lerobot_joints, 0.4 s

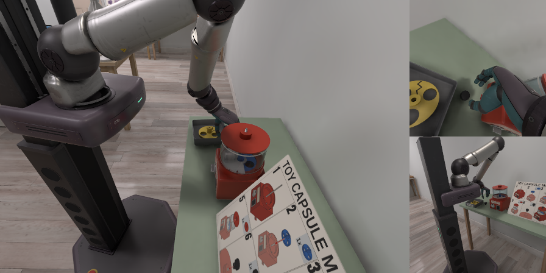R joints -2 68 44 119 45 -58 -48, 414 254 812, 0 0 -100, 98 17 0, 43, tips 15 18 124, 23 76 125, 6 76 125, -10 40 66, -21 39 59. Torso joints 744. Base. Camera 454 -388 1293, -15 77 -61, 98 22 3
{"j1.pos": -1.8, "j2.pos": 68.2, "j3.pos": 43.6, "j4.pos": 119.0, "j5.pos": 45.4, "j6.pos": -57.6, "j7.pos": -48.1, "grip.pos": 45, "thumb_x.pos": 15.1, "thumb_y.pos": 17.7, "thumb_z.pos": 124.5, "index_x.pos": 23.3, "index_y.pos": 76.2, "index_z.pos": 125.5, "middle_x.pos": 6.1, "middle_y.pos": 76.2, "middle_z.pos": 125.0, "ring_x.pos": -10.2, "ring_y.pos": 39.8, "ring_z.pos": 66.0, "little_x.pos": -21.0, "little_y.pos": 39.1, "little_z.pos": 59.3, "t1.pos": 743.5, "forward.pos": 0.0, "left.pos": 0.0, "turn_left.pos": 0.0}

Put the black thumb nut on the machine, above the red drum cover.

{"j1.pos": -2.6, "j2.pos": 71.8, "j3.pos": 41.4, "j4.pos": 117.3, "j5.pos": 41.3, "j6.pos": -57.4, "j7.pos": -47.1, "grip.pos": 45, "thumb_x.pos": 15.2, "thumb_y.pos": 17.5, "thumb_z.pos": 124.5, "index_x.pos": 23.4, "index_y.pos": 76.7, "index_z.pos": 125.5, "middle_x.pos": 6.0, "middle_y.pos": 76.0, "middle_z.pos": 124.9, "ring_x.pos": -10.3, "ring_y.pos": 39.6, "ring_z.pos": 66.0, "little_x.pos": -21.4, "little_y.pos": 39.0, "little_z.pos": 59.5, "t1.pos": 743.4, "forward.pos": 0.0, "left.pos": 0.0, "turn_left.pos": 0.0}
